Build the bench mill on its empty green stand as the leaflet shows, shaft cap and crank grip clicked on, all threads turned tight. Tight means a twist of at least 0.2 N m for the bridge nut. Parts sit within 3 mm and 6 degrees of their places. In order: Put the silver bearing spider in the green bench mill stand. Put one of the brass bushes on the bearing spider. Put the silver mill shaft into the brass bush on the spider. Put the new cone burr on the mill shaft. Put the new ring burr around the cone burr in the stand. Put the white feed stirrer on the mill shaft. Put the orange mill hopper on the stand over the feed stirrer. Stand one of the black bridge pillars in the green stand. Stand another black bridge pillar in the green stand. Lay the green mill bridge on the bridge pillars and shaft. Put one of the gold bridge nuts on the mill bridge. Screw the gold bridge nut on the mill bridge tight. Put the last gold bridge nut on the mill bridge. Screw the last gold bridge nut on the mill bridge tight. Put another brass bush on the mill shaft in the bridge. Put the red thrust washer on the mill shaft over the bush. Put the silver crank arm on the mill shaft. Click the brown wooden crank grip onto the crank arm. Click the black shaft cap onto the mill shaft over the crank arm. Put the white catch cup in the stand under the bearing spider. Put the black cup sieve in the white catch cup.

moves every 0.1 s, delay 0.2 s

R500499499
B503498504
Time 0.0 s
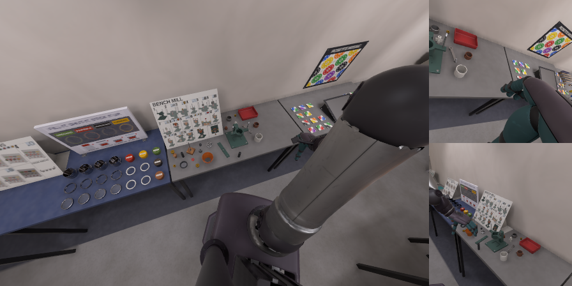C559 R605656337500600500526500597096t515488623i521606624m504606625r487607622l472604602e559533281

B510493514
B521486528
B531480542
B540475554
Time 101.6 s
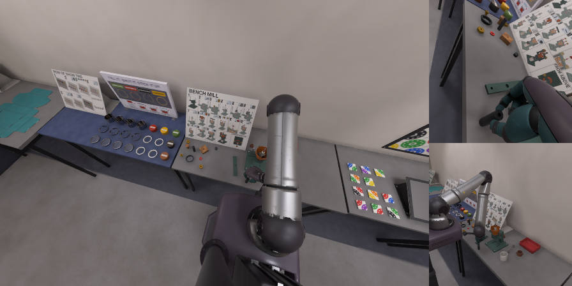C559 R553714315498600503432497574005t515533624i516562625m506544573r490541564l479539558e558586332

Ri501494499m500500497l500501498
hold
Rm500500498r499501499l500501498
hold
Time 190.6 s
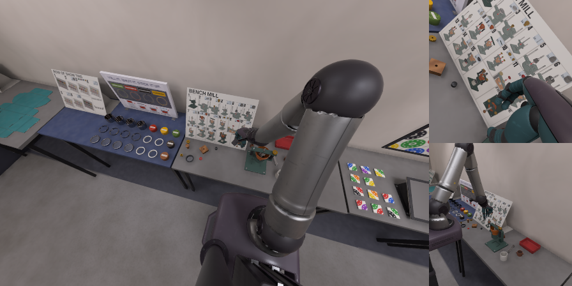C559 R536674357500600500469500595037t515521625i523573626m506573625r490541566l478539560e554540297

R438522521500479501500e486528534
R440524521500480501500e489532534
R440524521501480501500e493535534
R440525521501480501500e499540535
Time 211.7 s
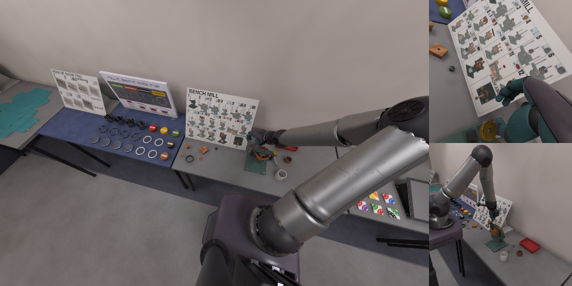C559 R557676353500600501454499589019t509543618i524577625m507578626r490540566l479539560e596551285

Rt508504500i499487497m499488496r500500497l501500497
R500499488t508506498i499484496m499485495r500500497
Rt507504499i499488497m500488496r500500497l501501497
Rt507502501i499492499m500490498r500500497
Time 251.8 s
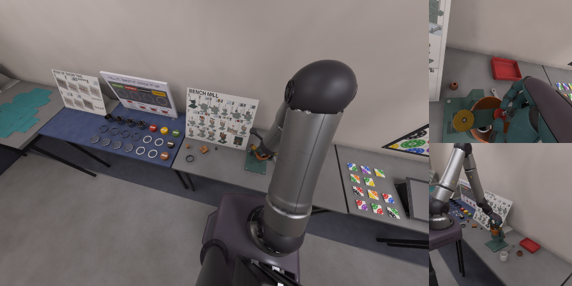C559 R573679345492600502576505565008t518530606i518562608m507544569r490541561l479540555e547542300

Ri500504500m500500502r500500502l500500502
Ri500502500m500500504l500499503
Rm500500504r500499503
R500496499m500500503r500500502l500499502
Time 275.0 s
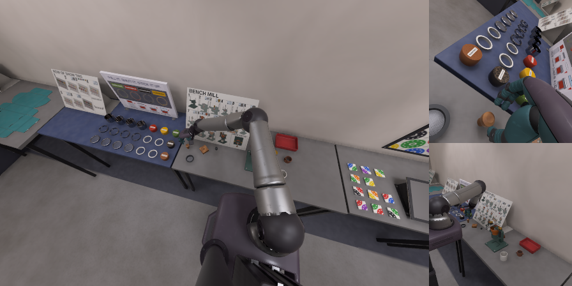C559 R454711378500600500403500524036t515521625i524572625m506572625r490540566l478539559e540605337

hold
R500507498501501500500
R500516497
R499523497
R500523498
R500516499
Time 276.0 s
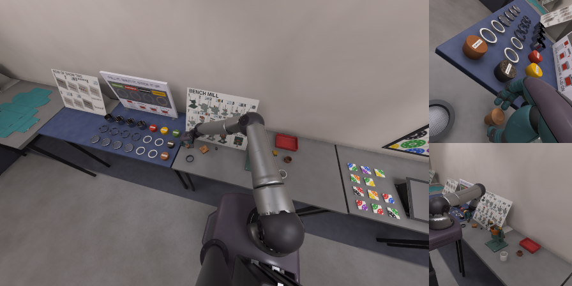C559 R454720377500600500403500525036t515521625i524572625m506572625r490540566l478539559e539611337

Rt500506500i500495500m500495500
Rt500505500i500495500m500495500
Rt500504500i500495500m500495500
Rt499500500i500497500m500495500
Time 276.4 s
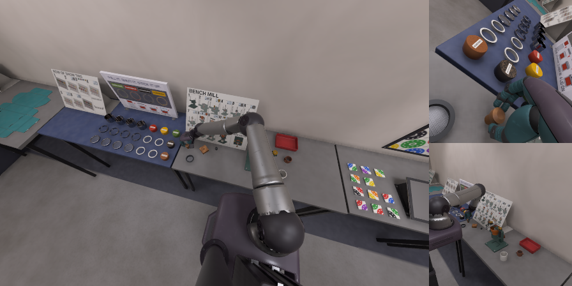C559 R454720378500600500403500524025t515527625i524567625m506567625r490540566l478539559e539611337

Rt500505498m500499499
Rt501511497i499497499m500498498r500500498l500501498
Rt501513497m500497498r500500497l501500497
Rt501510497i499495498r500500497l501501497
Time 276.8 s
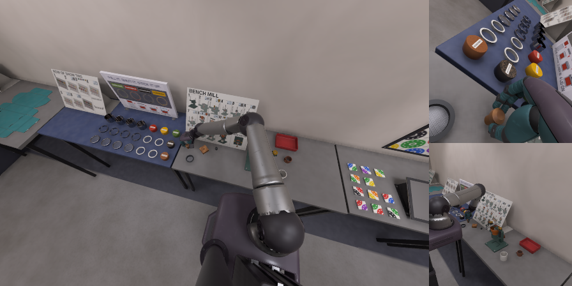C559 R454720378500600500403500525022t515527625i524564626m506564626r490540566l478539559e539611337

Ri499494498m500495498r500500497l501501498
Rr500500497l501500498
Rt501510498r500500497l500500498
hold
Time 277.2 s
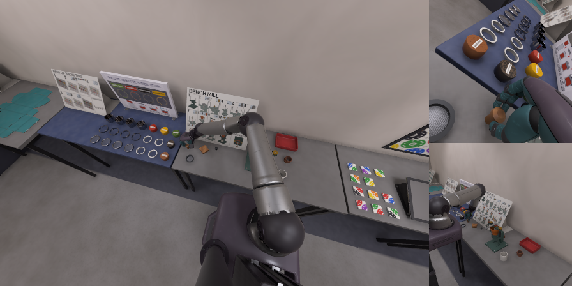C559 R454720378500600500403500524020t515529624i524565625m506565625r490540562l479540556e539611337

Rt501511498r500501497l500500498
R501494498t501512497m500495499l500501498
R502484498i499494499r500501498l500501498
R507471495r499501498
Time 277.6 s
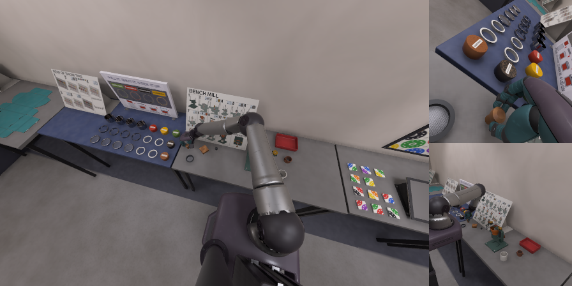C559 R454720378500600500403500524020t515529624i524565625m506565625r490541559l479540553e539611337

R514460490501501501500i499493498m499494498l500501499
R524452485r500501499l500501499
R533448480501501501500r500502499
R540448476501501501500t501514496i499493498
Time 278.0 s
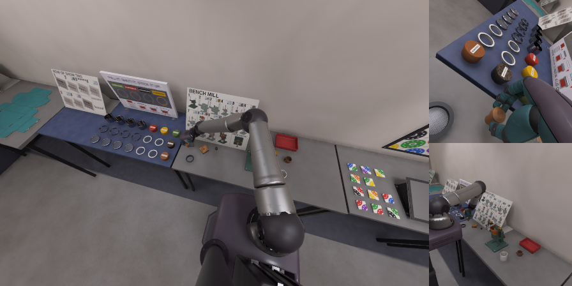C559 R456712376500600501403500525020t515530624i524565626m506565625r490541557l478541552e541604337

R545450474501501501500m500494498
R548453472501501501500
R551456472
R553459471500501500500
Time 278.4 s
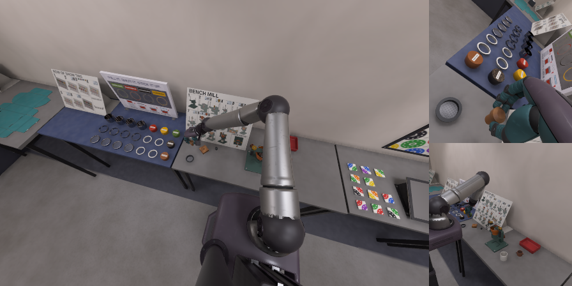C559 R467696370498600502403498526020t515530624i524565625m506564625r490543556l478542551e553586333

R555462471500501501500
R557465470500502501500
R558468470
R559470470500501500500
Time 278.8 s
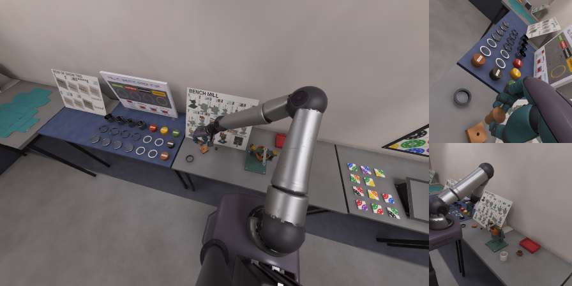C559 R484682361498600504404497527020t515530624i524565625m506564625r490543556l478542551e570571323

R560472470500501500500
R561474470501501500500
R562476470501501501500
R563479469
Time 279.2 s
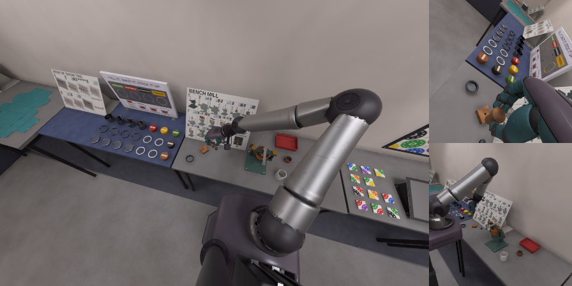C559 R503672352497600504404496529020t515530624i524565625m506564625r490543556l478542551e588563309

R563481469
R563483470500501501500
R563485470
R564487470501501501500
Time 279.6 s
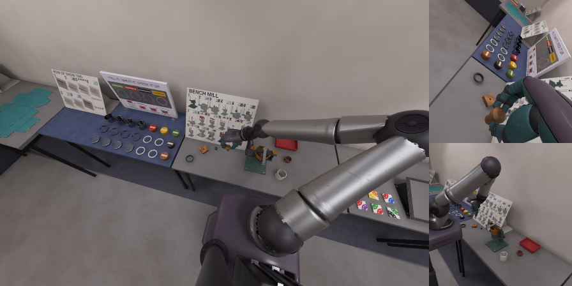C559 R523665342496600506405495530020t515530624i524565625m506564625r490543556l478542551e605561288

R565489470
R565492470
R563495471500501500500
R556499474500501500500
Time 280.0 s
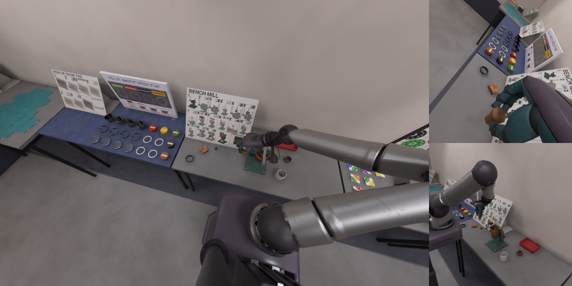C559 R544660333495600507405493531020t515530624i524565625m506564625r490543556l478542551e617564263

R546502479500501501500
R531504486
R517503492500501500500
hold
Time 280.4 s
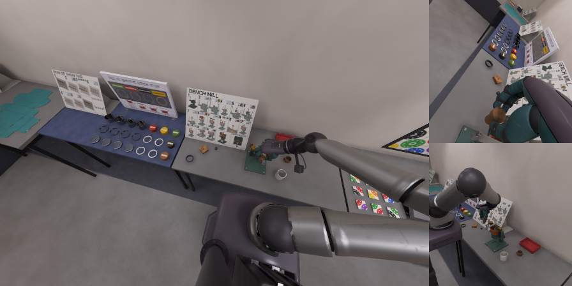C559 R563659325495600508406493532020t515530624i524565625m506564625r490543556l478542551e621569243

hold
hold
hold
hold
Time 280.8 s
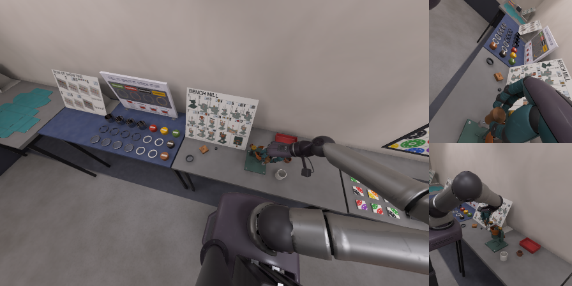C559 R567660322495600508406492533020t515530624i524565625m506564625r490543556l478542551e621570238

R499500500
R498501500
hold
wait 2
R499500500500500499500
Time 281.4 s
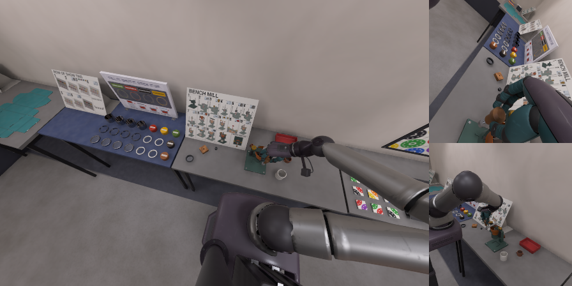C559 R567660323495600508406493533020t515530624i524565625m506564625r490543556l478542551e621570239

R499502500501499498500
R499503501
R499504500
R499505500
R499506500
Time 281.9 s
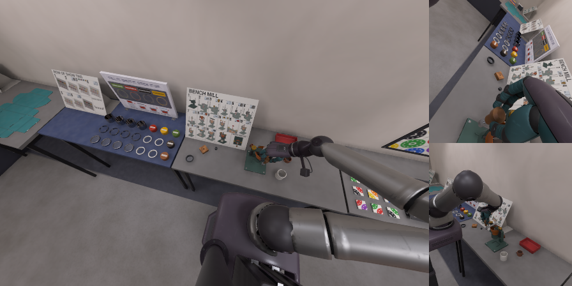C559 R567661323496600508406494532020t515530624i524565625m506564625r490543556l478542551e621570240

R499507500
R499508500
R500509500
R500509500
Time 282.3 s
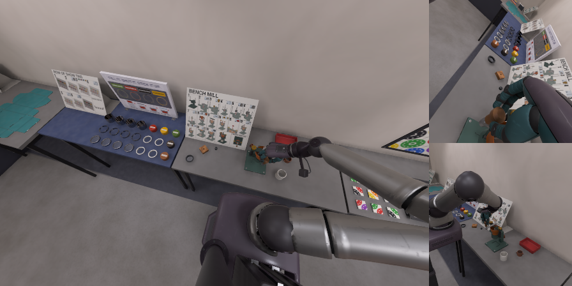C559 R567663323496600508405494532020t515530624i524565625m506564625r490543556l478542551e622571241

R500506500
hold
hold
hold
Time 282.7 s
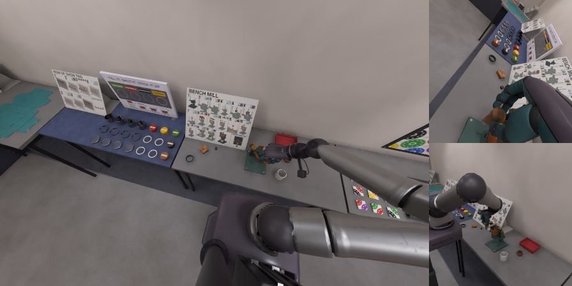C559 R567666323496600508405494532020t515530624i524565625m506564625r490543556l478542551e623572242

R499502499502500500500t502517495i498490497m500492497
R499505498504500499500t503527490i498486495m500487494r500500501
R499507497506500499500t503531487i498484494m500486493
R499509497506501498500t503531487i498483494m500486493
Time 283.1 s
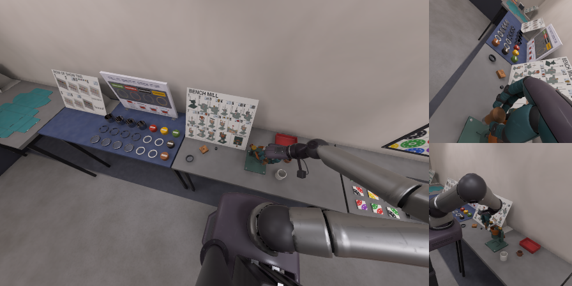C559 R567666323496599509405494532019t515530624i524564625m506564625r490543556l478542551e623572242

R499510497507501498500r500500499
R498509498507500498500m499486494
R498510498507500498500
R499509498506500498500
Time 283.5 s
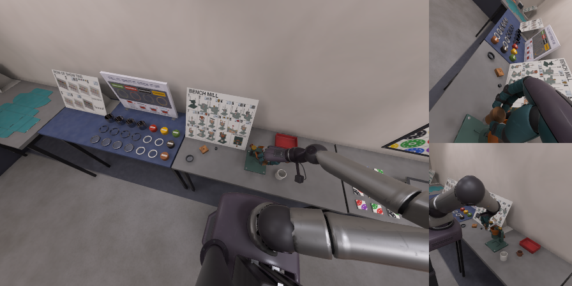C559 R567669323498599516406493532018t515530624i525564625m506563624r490543556l478542551e623574240

hold
R499503499
hold
hold
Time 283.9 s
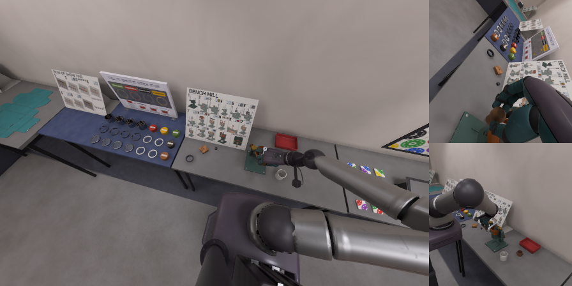C559 R567671323500597522405493532018t515531624i525564625m505563625r490543556l478542551e624576237

hold
hold
R500501499501500500500
R500503499503500500500
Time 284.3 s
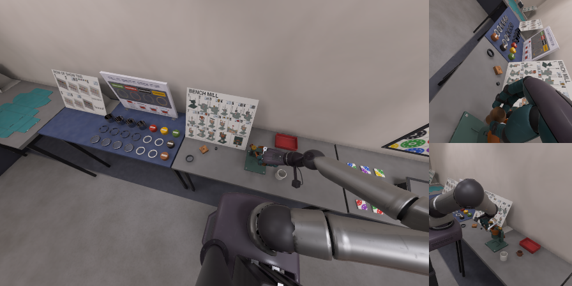C559 R566672323500597523405493532018t515531624i525564625m505563625r490543556l478542551e624576237

hold
hold
hold
hold
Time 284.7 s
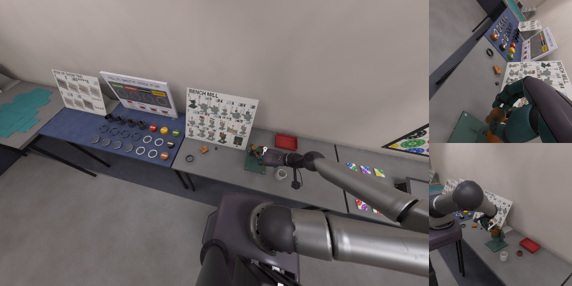C559 R567672323500597525405492531018t515531624i525564625m505563624r490543556l478542551e624577236

R499497500497500500500
R500494501495500501500
R500491502492500501500
R500490503491500502500
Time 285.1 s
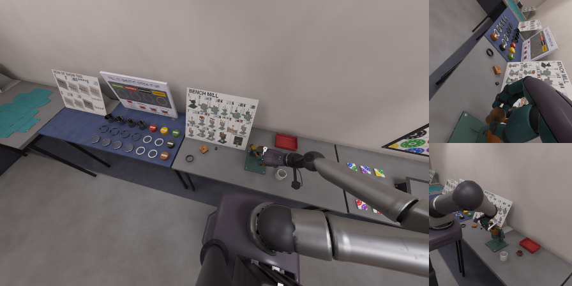C559 R567672323500597524405492531018t515531624i525564625m505563625r490543556l478542551e624577236

R500490503491500502500
R500490504491500502500
R500489503491500502500t504531487i496482494
R500489503491500503500
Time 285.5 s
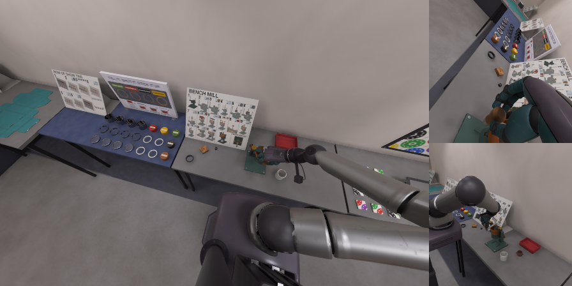C559 R567669323498599515406494532018t515531624i525564625m505563625r490543556l478542551e624574240

R500489503492500503500
R500491503493500502500
R500493502495500501500
hold
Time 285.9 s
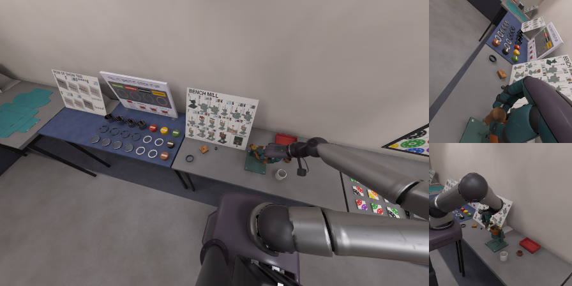C559 R567666324495600505406494533018t515531624i524564625m505563625r490543556l478542551e623572244

hold
hold
hold
R500503498503500499500
R499506497505500499500
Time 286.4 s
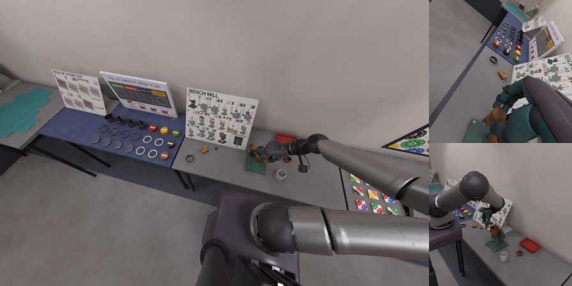C559 R567664324495600501406494533018t515531624i524564625m505563625r490543556l478542551e622571246

R499509496508500498500
R498510496509500498500
R498510496509500497500
R499511497509500497500
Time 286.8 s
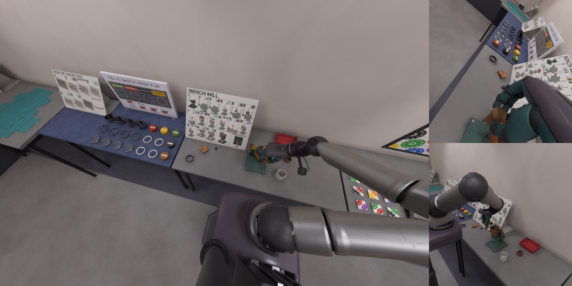C559 R567666324496600507406494533018t515531624i524564625m505563625r490543556l478542551e623572243

R499513497509500497500
R499513498509500498500
R499511497509500498500
R499509497508500498500
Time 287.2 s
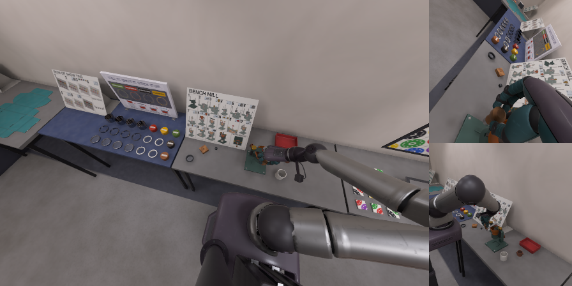C559 R567669323499599516405494532018t516531624i524564625m505563625r490543556l478542551e624574240

R499506497
R499503498503500499500
hold
hold
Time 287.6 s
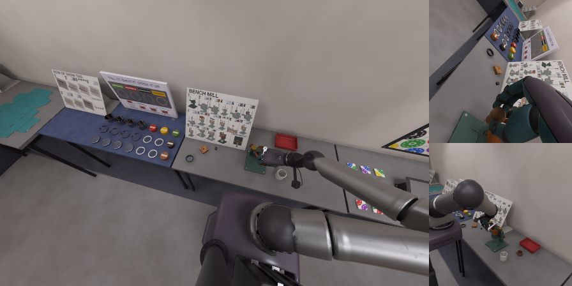C559 R567672323501597525405493531018t516531624i524564625m505563625r490543556l478542551e624577237

hold
R499502499501500500500
R499503499502500500500
R499503499
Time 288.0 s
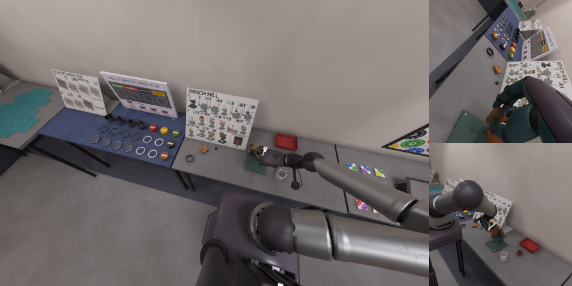C559 R567673323501597526405493531018t516531624i524564626m505563625r490543556l478542551e624577236

Rt502530488i497481493m501487495
hold
hold
R499497501497500500500
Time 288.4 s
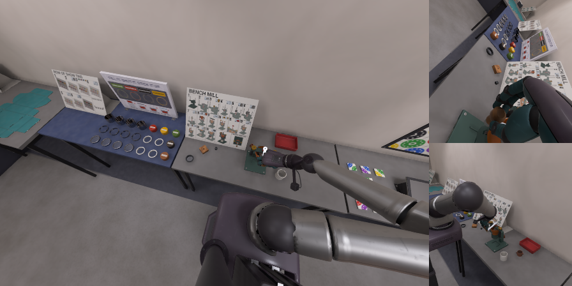C559 R566673323501596527405492531018t515531624i524564626m506563625r490543556l478542551e625578236

R500493502495500501500
R500490503492500502500t504531487i497482493
R501489503491500502500
R501489503490500502500
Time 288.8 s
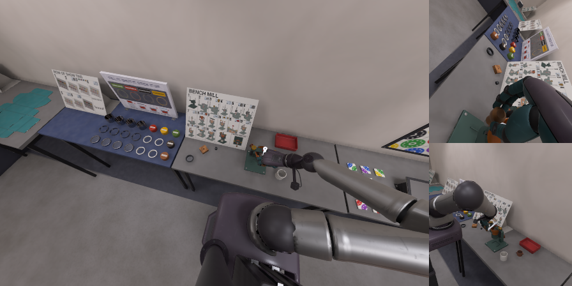C559 R566673323501597525405493531018t514530624i524564625m507564625r490543556l478542551e624577237

R500488503490500503500
R500488504490500503500
R500488504490500503500e500496513
R500488504491500502500e499496512
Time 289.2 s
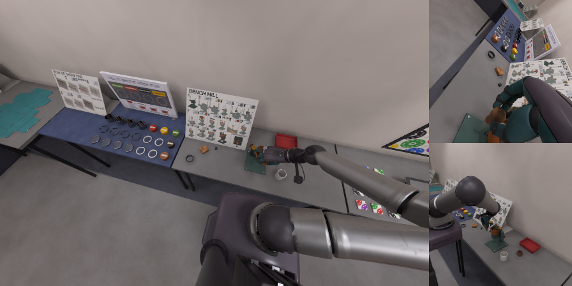C559 R567669323498599515406493532018t514530624i524564625m507564625r490543556l478542551e624574241

R500489503492500502500
R500493502494500501500
R500496501
Rt505531487
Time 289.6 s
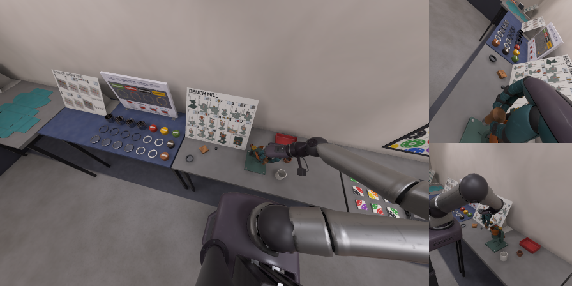C559 R567665324495600503406494533018t514530624i524564625m507564625r490543556l478542551e623572245

hold
hold
R499502498503500500500
R499505497505500499500
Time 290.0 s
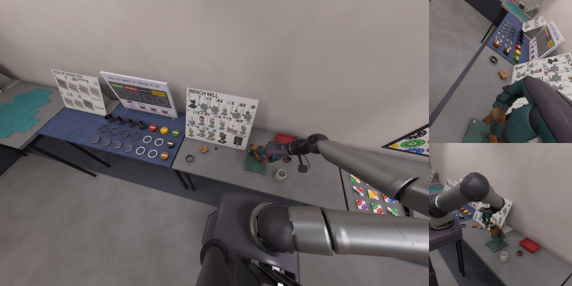C559 R567665324495600501406495533018t515530624i524564625m507564625r490543556l478542551e623572246

R499508496507500498500
R499509496508500498500
R498509497508500498500
R499511497508500498500
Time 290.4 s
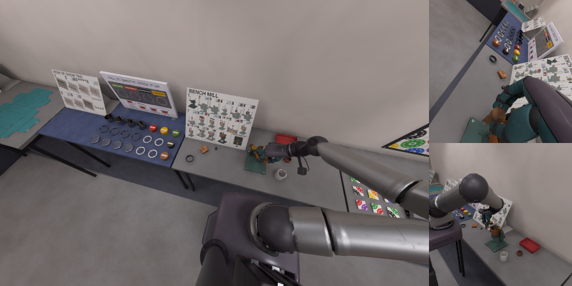C559 R567666324496600505406494533018t515530624i524564625m507564625r490543556l478542551e623573244

R499512498508500497500
R500514498508500497500
R500511498509500498500
R500512498509500498500
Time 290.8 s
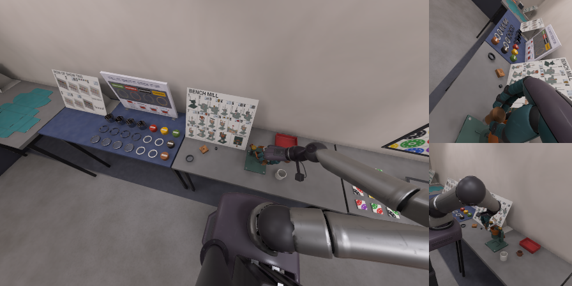C559 R566669323498599515405493532018t516530624i524564625m507563625r490543556l478542551e624575240

R500513499508500498500
R500514499507500498500i498484495m499485494
R500512500505500498500
hold
